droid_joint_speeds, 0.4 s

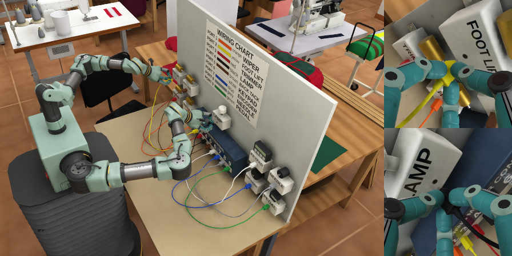R joints 93 28 -85 99 72 -97 -76, 686 -112 228, 80 -3 -60, -60 2 -80, 10, tips 0 -13 147, 13 2 143, -13 2 143. L joints 100 55 -95 98 72 -65 -105, 690 331 225, 80 0 -59, 59 2 80, 10, tips 0 12 147, 13 -3 143, -13 -3 143. Torso joints 294. Base. Camera -11 -1082 1287, 39 63 -68, 86 -51 2

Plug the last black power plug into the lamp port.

[-0.01, 0.00, 0.00, -0.01, -0.02, 0.02, -0.01, 1.00, 0.000, 0.000, 0.000, 0.000, 0.000, 0.000, 0.000, 0.000, 0.000, 0.00, -0.02, 0.00, -0.01, -0.01, 0.00, -0.01, 0.96, 0.000, 0.000, 0.000, 0.000, 0.000, 0.000, 0.000, 0.000, 0.000, 0.000, 0.000, 0.000, 0.000]
